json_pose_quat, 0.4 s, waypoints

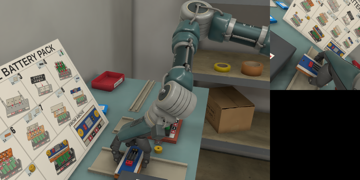R 489 122 23, 0 -1 -100, 100 3 0, 50, tips 14 13 124, 23 78 125, 6 78 125, -10 43 56, -22 41 51. Base. Camera 289 666 517, 30 -85 -44, -94 -33 0
{"arm": {"position": [0.489, 0.122, 0.023], "rotation": [0.002, 0.695, 0.719, -0.002], "gripper": 0.050, "thumb": [0.014, 0.013, 0.124], "index": [0.023, 0.078, 0.125], "middle": [0.006, 0.078, 0.125], "ring": [-0.010, 0.043, 0.056], "little": [-0.022, 0.041, 0.051]}, "base": [0.000, 0.000, 0.000]}

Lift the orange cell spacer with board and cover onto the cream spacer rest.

{"arm": {"position": [0.489, 0.122, 0.019], "rotation": [-0.001, 0.692, 0.722, -0.002], "gripper": 0.035, "thumb": [0.015, 0.024, 0.123], "index": [0.023, 0.072, 0.125], "middle": [0.006, 0.072, 0.124], "ring": [-0.010, 0.043, 0.055], "little": [-0.021, 0.041, 0.051]}}
